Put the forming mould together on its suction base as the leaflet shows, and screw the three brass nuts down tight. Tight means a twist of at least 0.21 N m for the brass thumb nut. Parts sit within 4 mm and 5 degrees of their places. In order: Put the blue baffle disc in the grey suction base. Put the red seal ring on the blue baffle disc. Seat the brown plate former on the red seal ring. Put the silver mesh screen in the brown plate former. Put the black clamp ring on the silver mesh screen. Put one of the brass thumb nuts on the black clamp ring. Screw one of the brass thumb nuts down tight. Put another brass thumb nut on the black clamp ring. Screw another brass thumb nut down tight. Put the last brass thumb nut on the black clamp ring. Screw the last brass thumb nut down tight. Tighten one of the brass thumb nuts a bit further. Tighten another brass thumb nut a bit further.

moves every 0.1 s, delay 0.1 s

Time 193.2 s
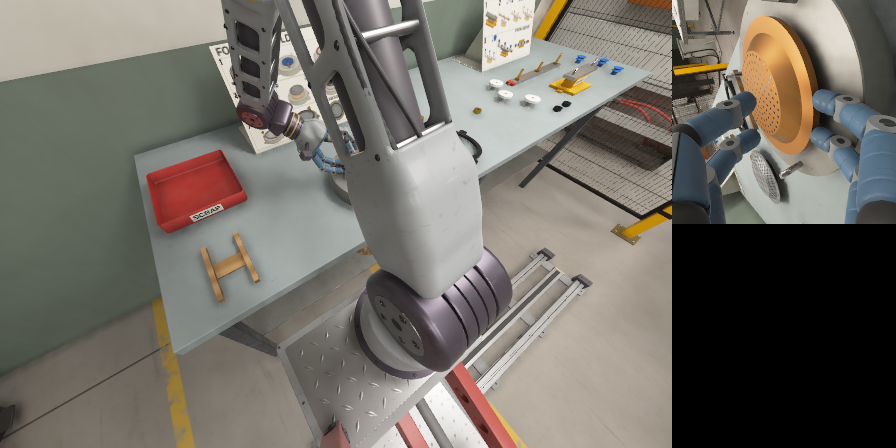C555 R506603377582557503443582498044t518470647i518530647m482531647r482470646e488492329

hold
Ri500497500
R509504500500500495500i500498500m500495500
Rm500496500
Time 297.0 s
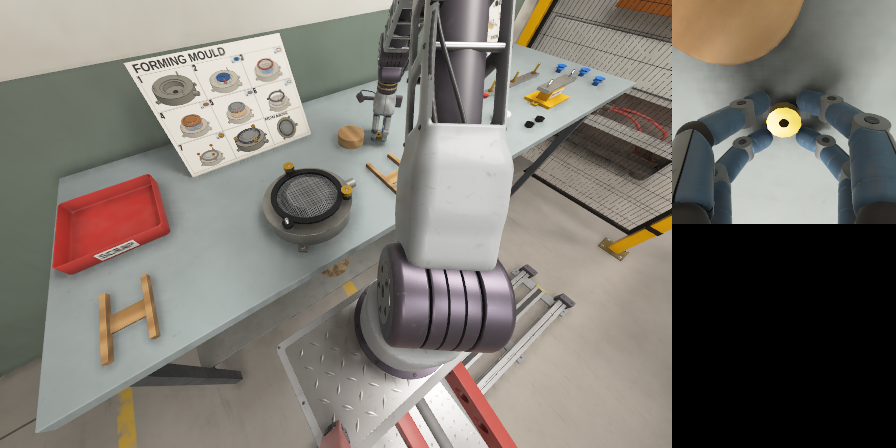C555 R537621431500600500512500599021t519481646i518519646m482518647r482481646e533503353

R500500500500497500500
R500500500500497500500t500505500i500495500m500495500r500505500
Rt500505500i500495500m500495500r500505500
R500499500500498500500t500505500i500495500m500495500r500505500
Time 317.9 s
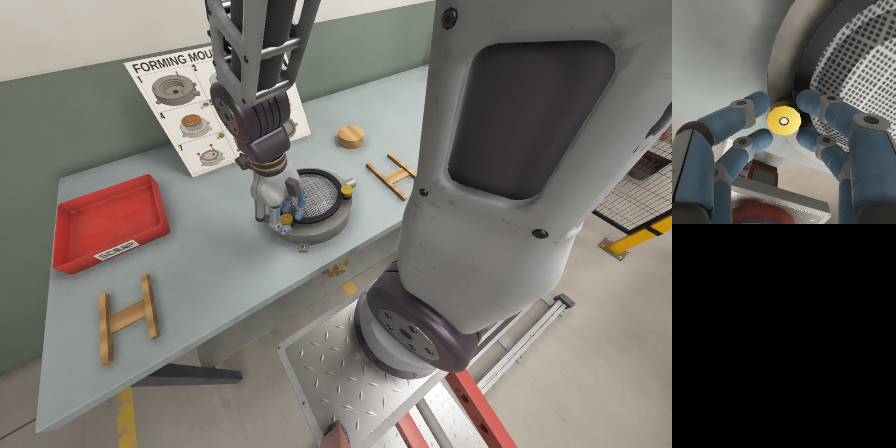C555 R471603324500600500542500591020t518482646i518518646m482518646r482482646e515467285

R500500500500445500500t500504499i500495499m500495499r500505499
R500500500500445500500t500501500i500499500m500499500r500501500
R500500500500445500500t500502499i500496499m500496499r500503499
R500500500500444501500t500499501i500502501m500502501r500498501
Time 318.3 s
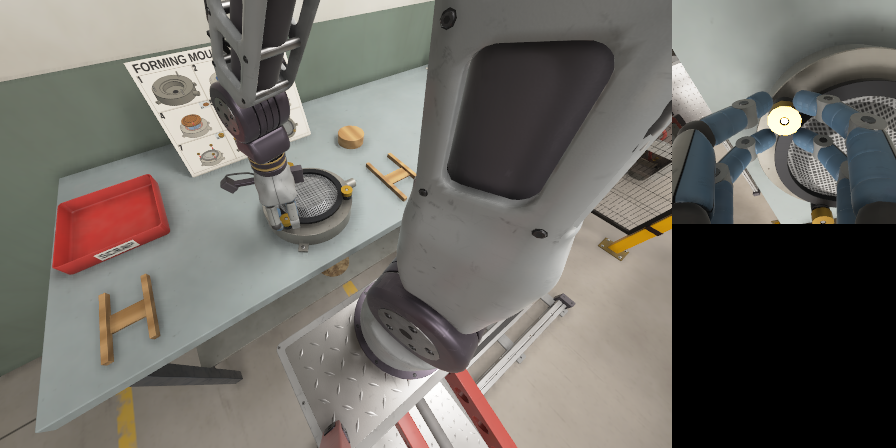C555 R471603324500600499462501592016t518483646i518516646m482516646r482484646e515467285

R500500500500444501500
R500500500501445500500
R500500500501445500500i500501500m500501500
R500500500500445500500
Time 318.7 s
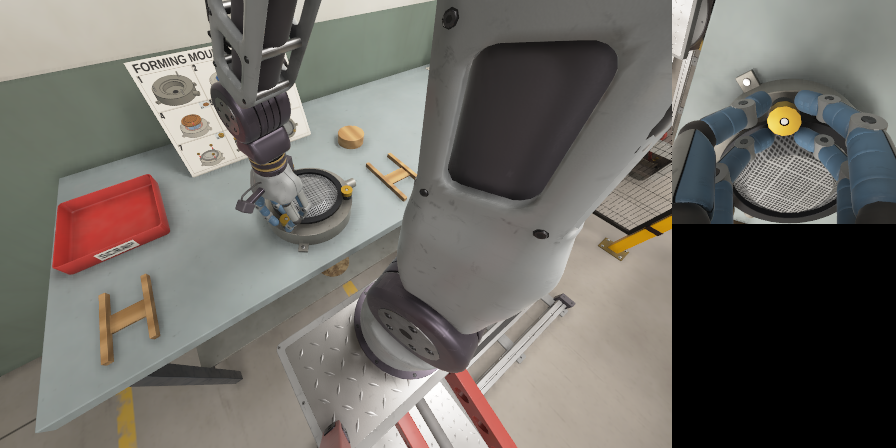C555 R471603324500600500406500533018t518483647i518517647m482517647r482483647e515467285

R500500500500445500500
R500500500500444500500
R500500500500444500500
R500500500501445500500
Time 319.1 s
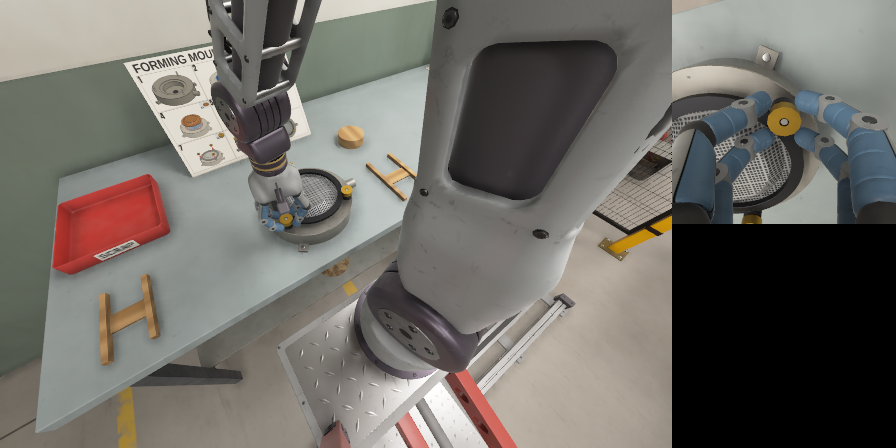C555 R471603324500600499412499452018t518483647i518517647m482517647r482483647e515467285

R500500500501445500500
R500500500500444500500
R500500500500444500500
R500500500501445500500
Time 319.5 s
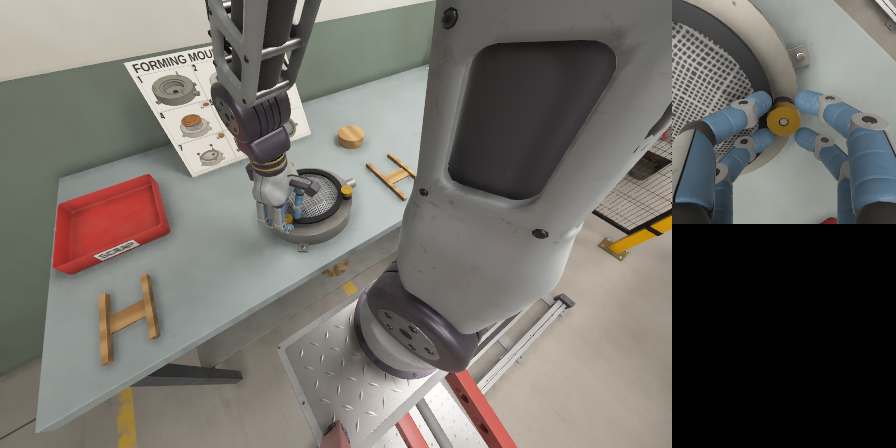C555 R471603324500600499476499403018t518483647i518517647m482517647r482483647e515467285

R500500500501449500500
R500500500500468500500
R500500500500488500500
hold
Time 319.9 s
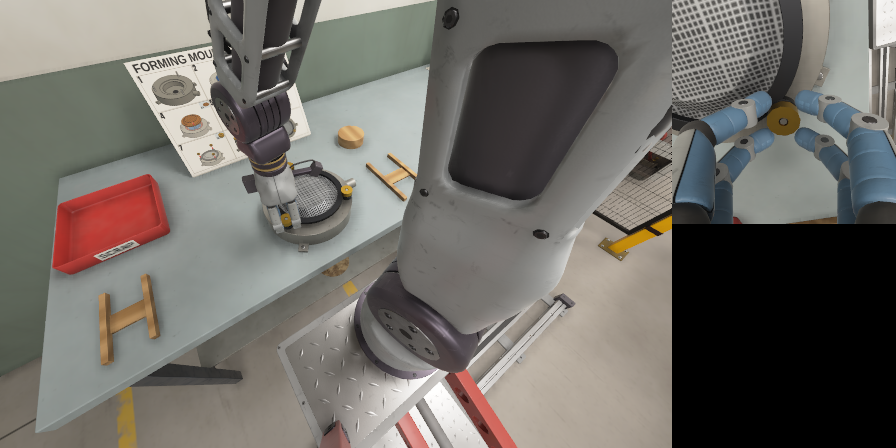C555 R471603324500600500535500406018t518483647i518517647m482517647r482483647e515467285

hold
R500500500500502500500t500503500i500498500m500498500r500502500
R500500500500504500500t500506500i500495500m500495500r500505500
R500500500500510500500
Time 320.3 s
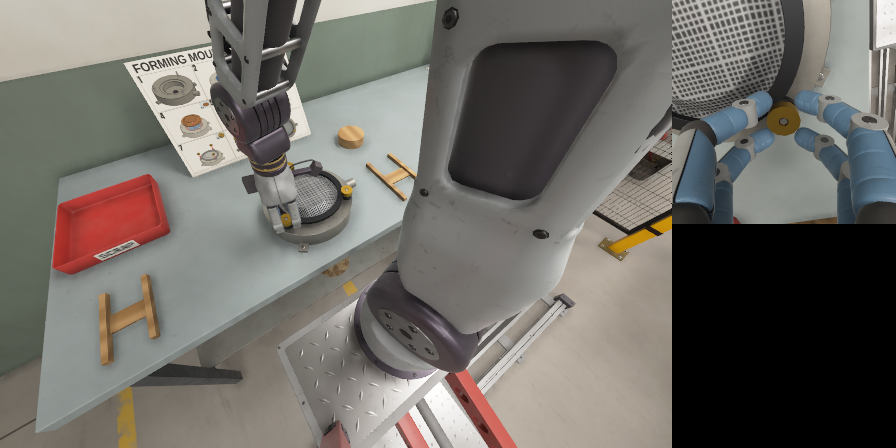C555 R471603324500600500534500406016t518484647i518517647m482516647r482483647e515467285

R500500500500519500500t500505500i500495500m500495500r500505500
R500500500500533500500t500504499i500496499m500496499r500505499
R500500500499545500500t500507497i500490496m500490496r500510496
R500500500499550500500t500510495i500487494m500487494r500513494
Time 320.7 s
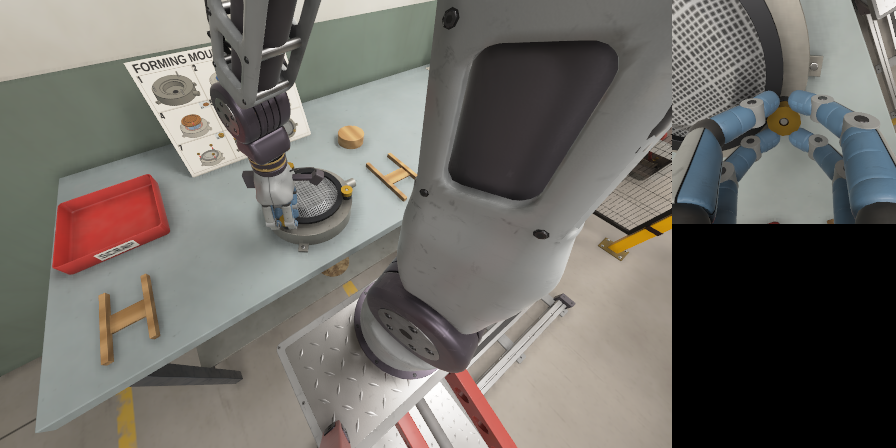C555 R471603324500600500497500400006t518489647i518511646m482512647r482489647e515467285

R500500500500552500500t500508497i500491496m500490496r500509496
R500500500500552500500
R500500500500552500500t500504499i500495498m500495498r500505498
R500500500499552500500t500501499i500498499m500497499r500503499
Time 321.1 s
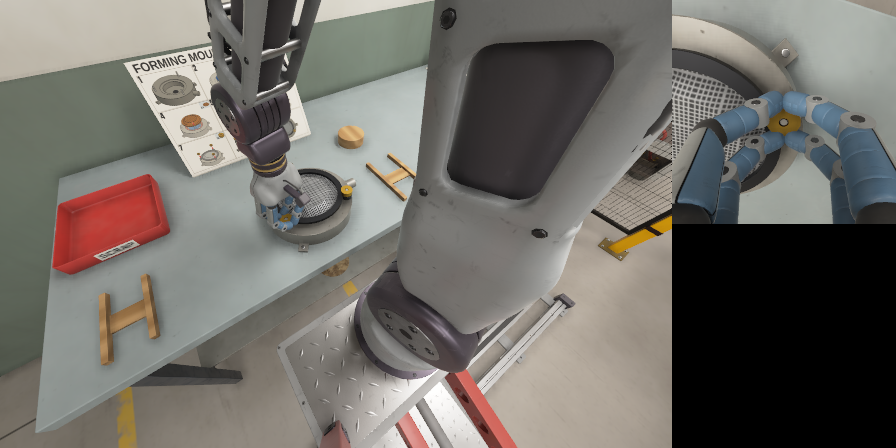C555 R471604324500600500428500431000t519494645i518506644m482507645r482493645e515467285

R500500500499552500500t499500500i500499500m500498500r500501500
R501500500500552500500
R501500500500552500500i500500501m500498500
R500500500500552500500t500501500i500501501m500498500r500499501
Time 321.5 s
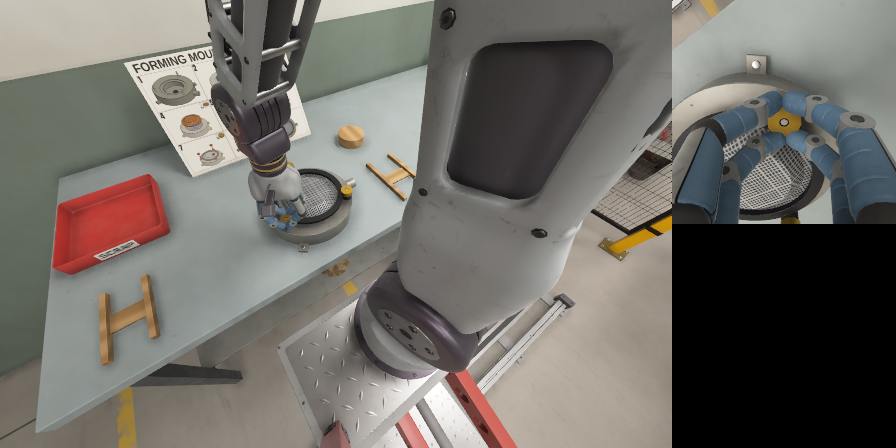C555 R471603324500600500400500502000t519492646i518506645m482509646r482494645e515467285

R500500500500552500500t499500500m500499500
R500500500500552500500t500501500i500503501r500497501
R500501500499553500500i500504501m500499499r500496501
R500501500499553500500i500505502r500494502
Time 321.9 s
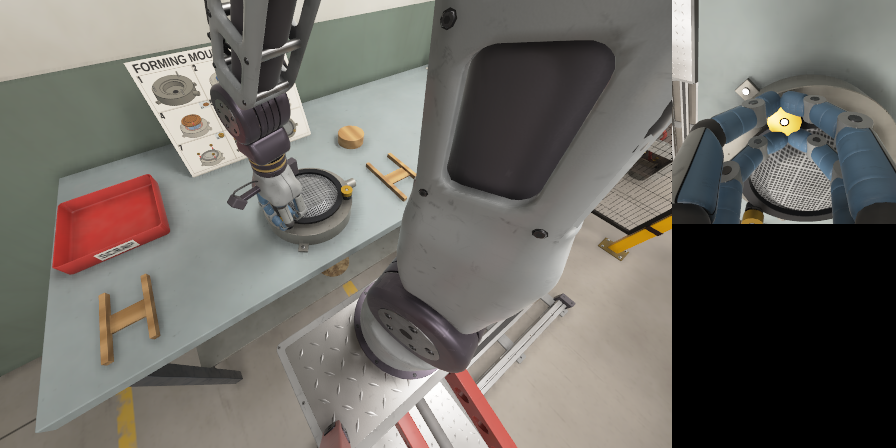C555 R471604324500600500430500571000t518491647i518505645m482510647r482496644e515467285

R500500500500550500500
R500500500500536500500m500498500
R500500500500521500500t500502500
R500500500500511500500t500502499
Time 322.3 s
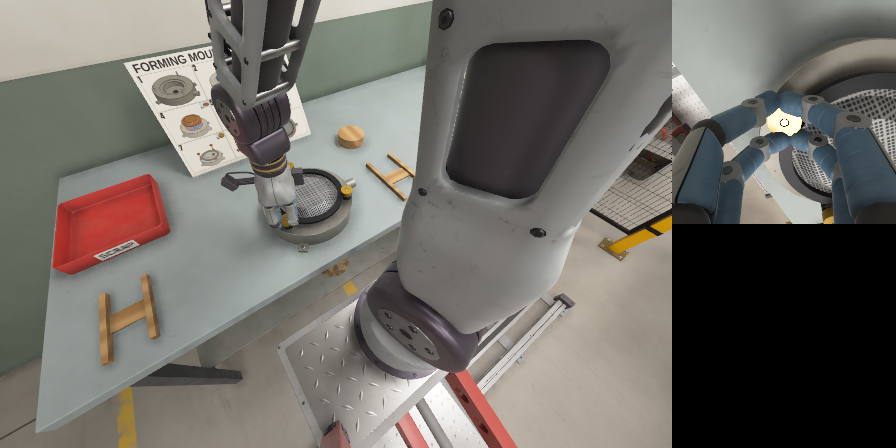C555 R471604324500600499483501599000t519490647i518503644m482512647r482497644e515467285

Rm500498499
hold
hold
R500500500500515500500
R500500500500528500500
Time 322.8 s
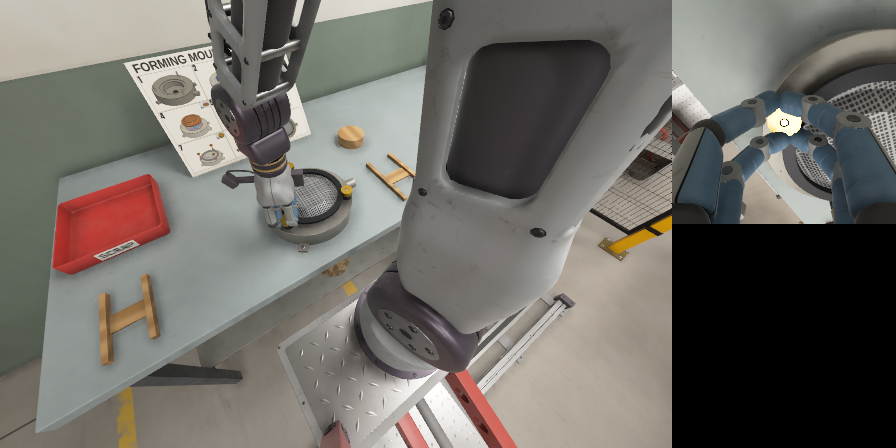C555 R471604324500600500488500599000t519490647i518503644m482512647r482497644e515467285

R500500500500527500500
R500500500500519500500
R500500500500510500500
R500500500500505500500
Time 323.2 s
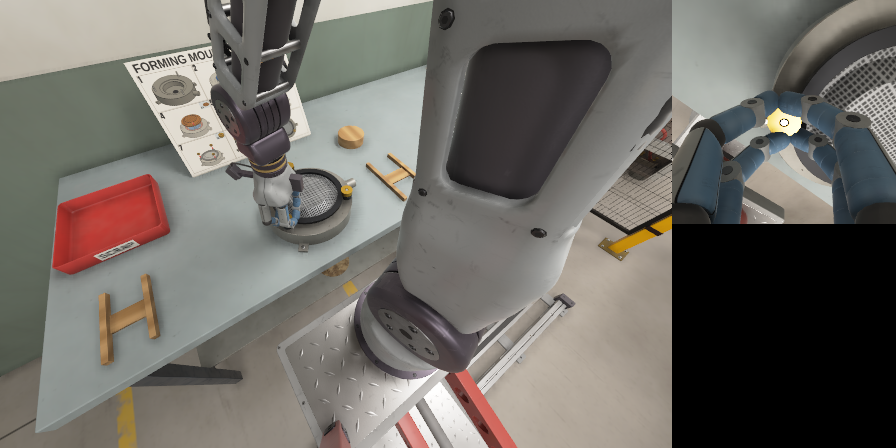C555 R471604324500600500520500598000t519489647i518503644m482512647r482498644e515467285

hold
hold
R500500500500498500500t500502500i500505502m500499500r500494502
R500500500500493500500t500501500i500502501r500498501
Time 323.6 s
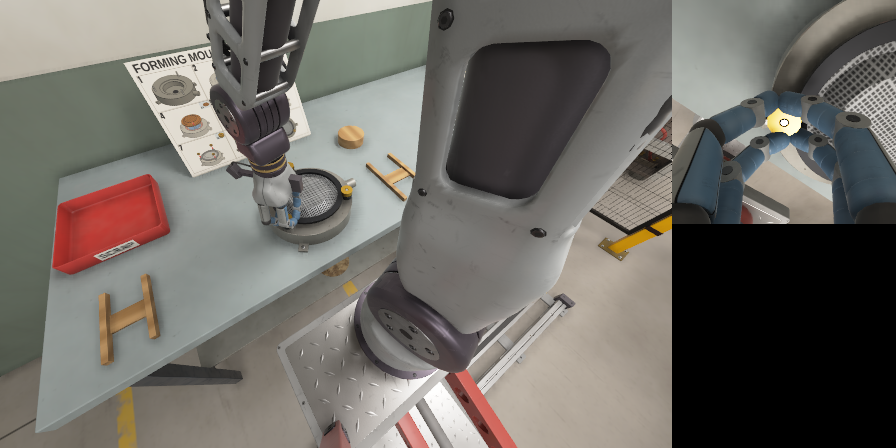C555 R471604324500600500522500598000t519489647i518503644m482512647r482498644e515467285

R500500500500493501500t500499500i500501500m500501500r500500499
R501501500500494501500r500500499
R500501500500495500500t500498500i500501500m500502500r500499500
R500500500500495499500i500502500m500502500r500499500
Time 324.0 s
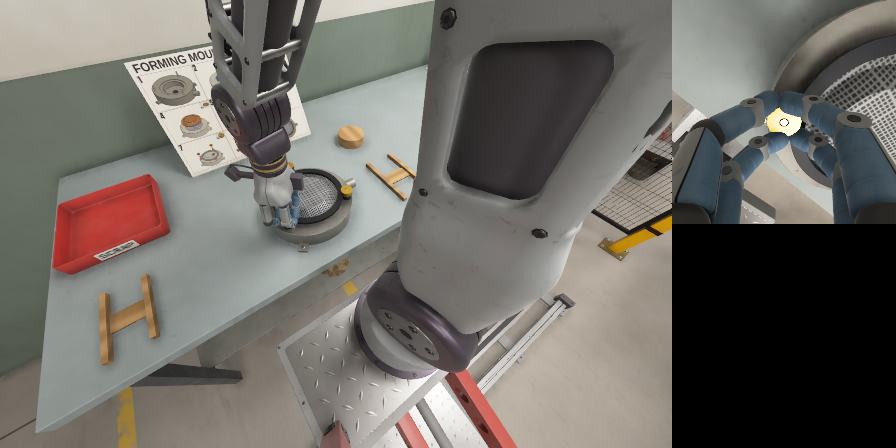C555 R471604324499600500510500599000t519489647i518504644m482512647r482496644e515467285

R500500500500496500500t500497500i500504500m500504500r500497500
R500500500500497500500t500494500i500511502m500506500r500489501
R500500500t500493500i500517503m500508500r500483502
Rt500494499i500520503m500505500r500480502
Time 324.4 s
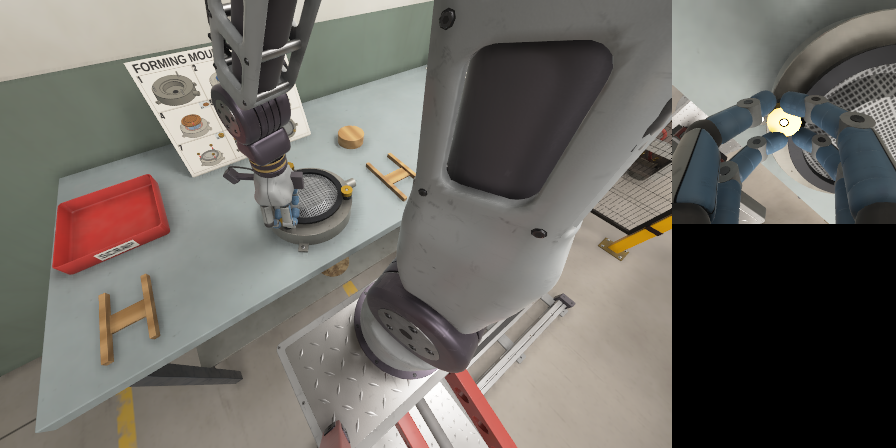C555 R471604324500600500503500600004t519485647i518506643m482516647r482495644e515467285

Ri500520503m500502500r500481503
Ri500506501r500494501
Ri500498500r500502501
R500497500r500505500
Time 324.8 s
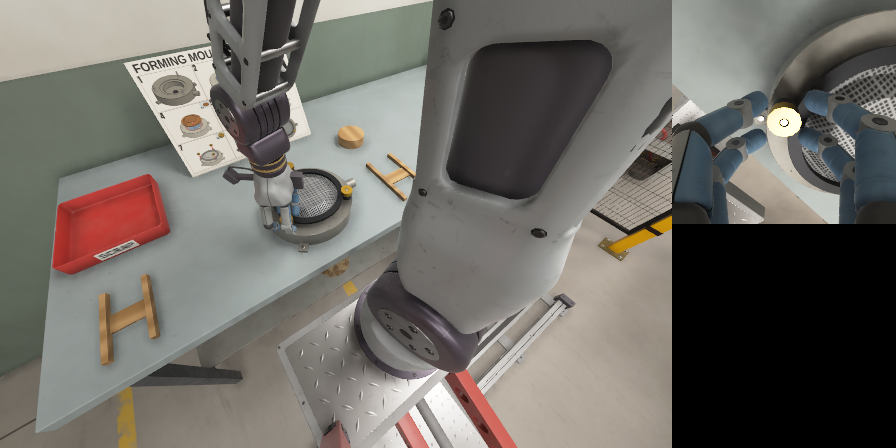C555 R471604324500600500503500600030t519480646i518526647m482520647r482475646e515467285

R501493501500499500500i500496500
R507488504500498500500t500501500
R514486509500496500500
R523489515500491500500i500499500
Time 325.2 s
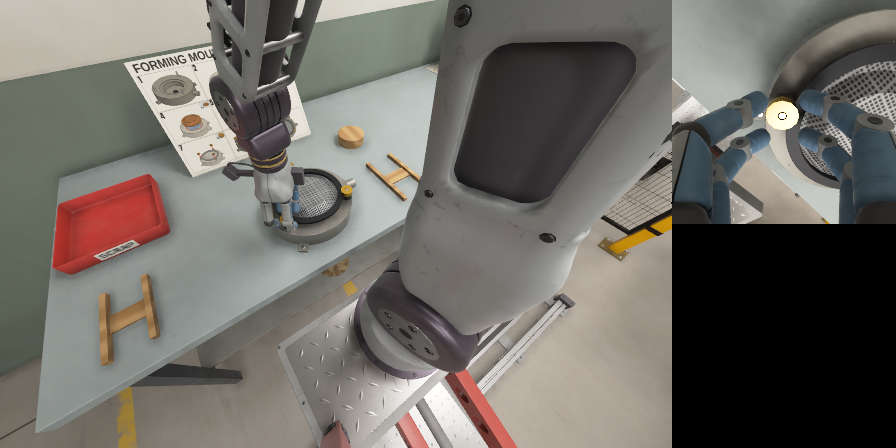C555 R472601325500600500502500600025t519480646i518521647m482520647r482479647e518466283

R530495520500486500500
R533499522500483500500
R533500522500482499500
R533501522500482499500
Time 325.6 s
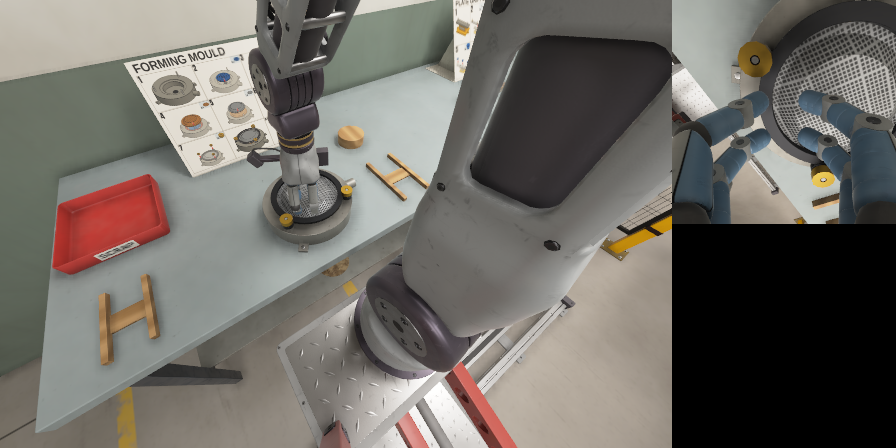C555 R484598333499600499483500599023t519480646i518520647m482520647r482479647e523465281

R533501522501483499500
R533501523501485499500
R532502522501488499500
R525507517500493499500
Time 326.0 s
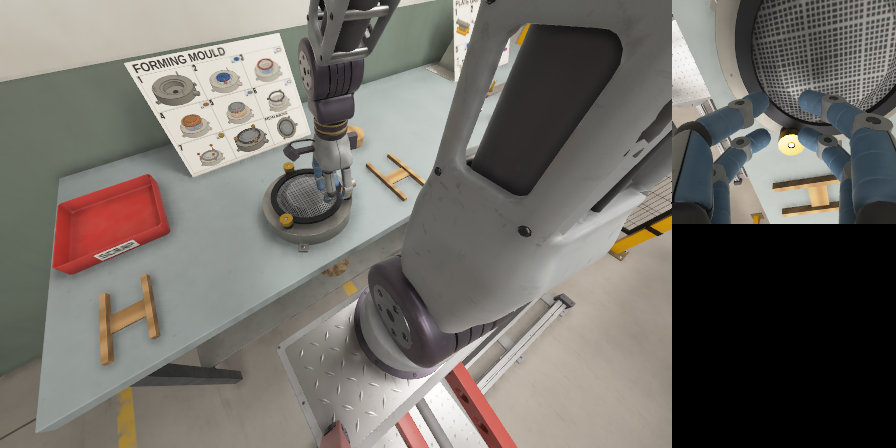C555 R498598343499600499459500591023t519480646i518520647m482520647r482479647e524466284

R515510510500494499500
R506508505501477499500
R502504501501458500500
R500503500500449500500
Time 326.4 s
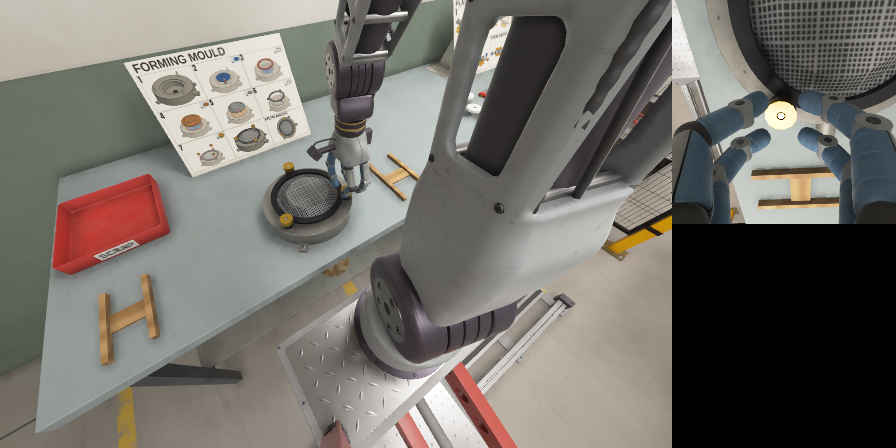C555 R506601348500600500441500581023t519480646i518520647m482520647r482479647e524466289

R500502500500447500500
R500502500500447500500
R500502499501448500500
R500502500501447500500
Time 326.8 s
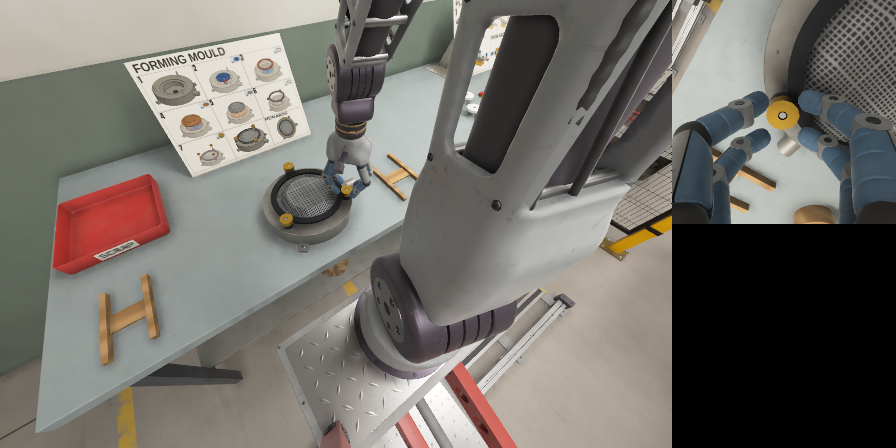C555 R506602348500600499401500516023t519480646i518520647m482520647r482479647e524467290

R500502500500447500500
R500502500500447499500
R500502500501447500500
R500502500500447500500
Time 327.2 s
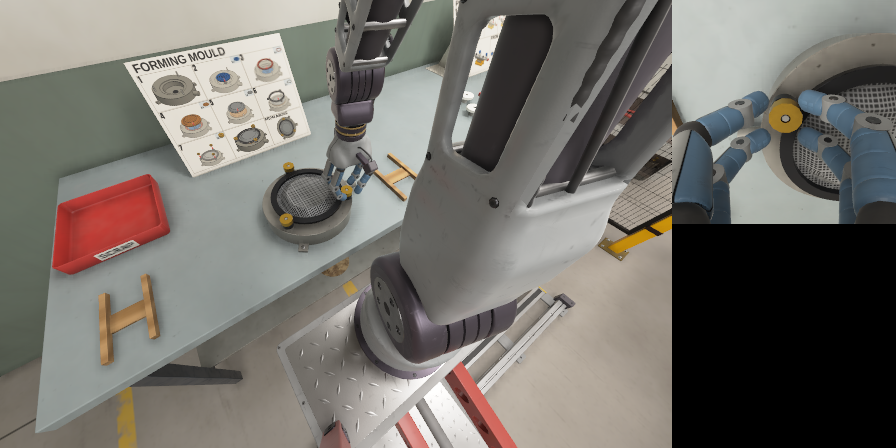C555 R506603348500600499419500441023t519480646i518520647m482520647r482479647e524467291

R500502500500451500500
R500501500500470500500
R500501500500490500500
hold
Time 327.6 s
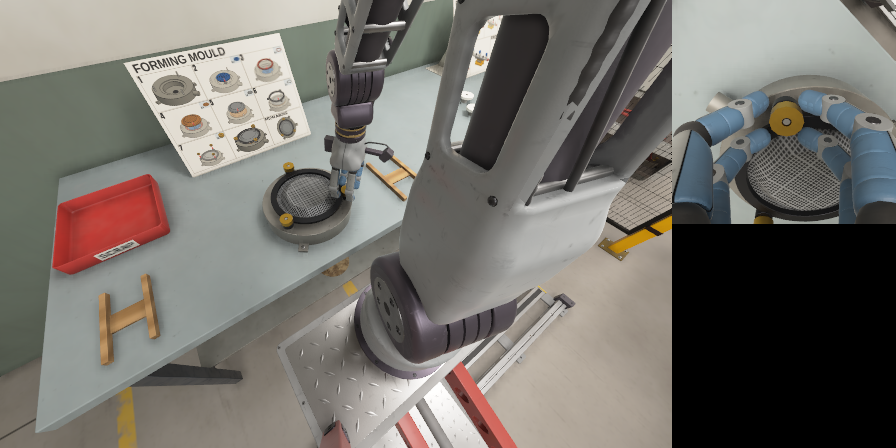C555 R506604348500600499472499404023t519480646i518520647m482520647r482479647e524467292

hold
Rt500501500i500498500m500498500r500502500
R500500500500503500500t500504500i500495500m500494500r500505500
R500500500500510500500t500508500i500495500r500508500
R500500500500519500500t500504500i500495500m500494500r500505500
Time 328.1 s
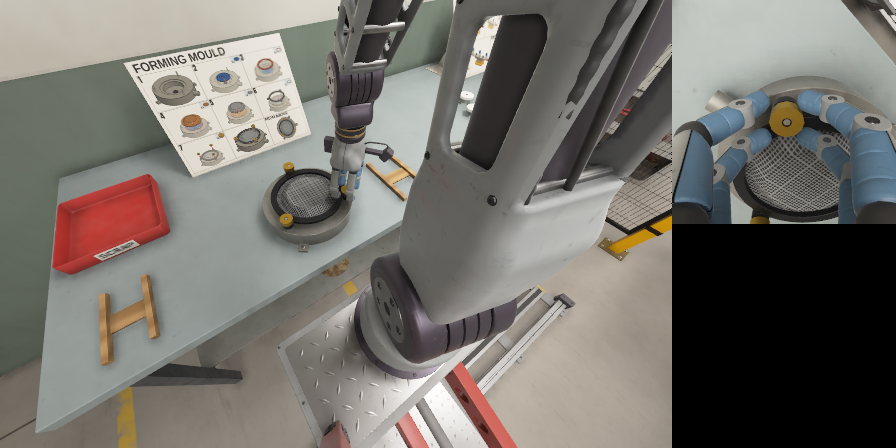C555 R506604348500600499472499404021t519482646i518519647m482518647r482481647e524467292

R500500500500532500500t500504500i500495500m500494500r500505500
R500499500500544500500t500503500i500495500r500504500
R500499500500549500500t500505498i500492497m500492497r500508497
R499500501500550500500t500513495i500483492m500482491r500518492
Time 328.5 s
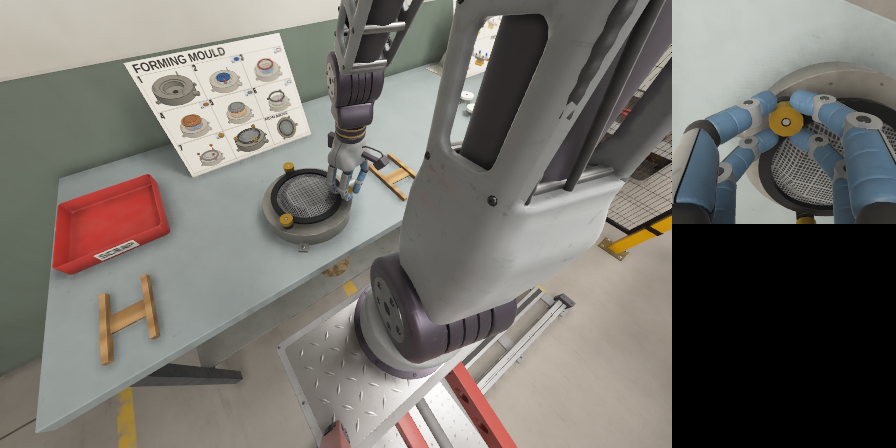C555 R506604348500600499432500426008t519488646i518512647m482512647r482487647e524467291

R499500501500550500500t500516493i500477488m500476487r500523488
R499499501500550500500t500510496i500488494m500488494r500511495
R500499501500550500500t499506498i500490496m500489496r500510496
R500498501500551500500t499503499i500494498m500493498r500506498
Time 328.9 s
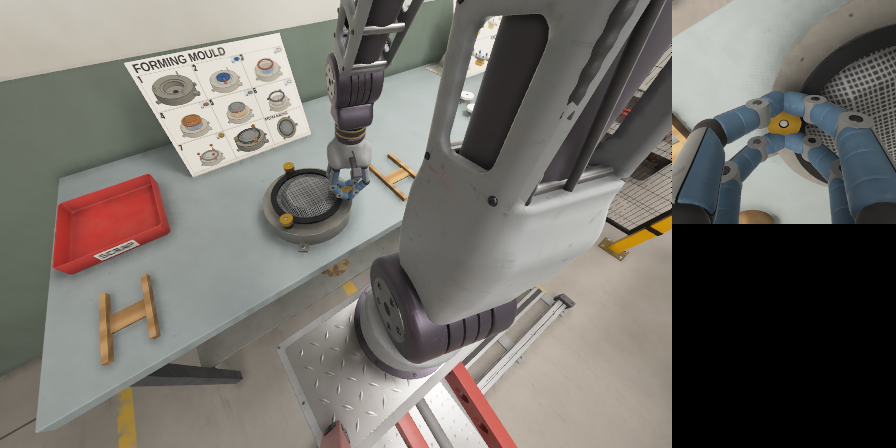C555 R506604347500600499400500492000t519495644i518504644m482505644r482496644e523467292

R500498501500551500500t499502500i500497499m500495499r500504499
R500498501500550500500t499501500i500499500m500496499r500501500
R500498501500551500500t499501500i500502500m500496499r500499500
R500498501500551500500t499501500i500504501m500497499r500496501
